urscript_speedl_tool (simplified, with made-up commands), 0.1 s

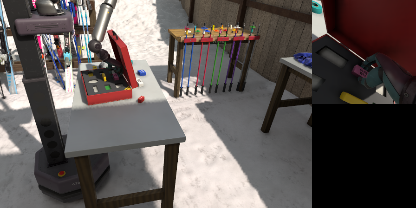R -243 615 1335, -1 100 -1, 93 1 37, 23, tips 15 26 124, 24 64 125, 7 64 126, -10 42 56, -22 41 51. Base. Camera 1471, 1 52 85, 100 -3 0

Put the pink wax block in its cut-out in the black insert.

speedl(in_tool([-0.001, -0.001, -0.007, 0.00, 0.00, 0.00]), a=5)
rq_move(230)
set_thumb([-0.005, -0.070, 0.020])
set_index([0.005, 0.035, 0.010])
set_middle([0.004, 0.040, 0.015])
set_ring([0.000, -0.009, 0.000])
set_little([0.000, 0.000, 0.000])
set_base([0.000, 0.000, 0.00])
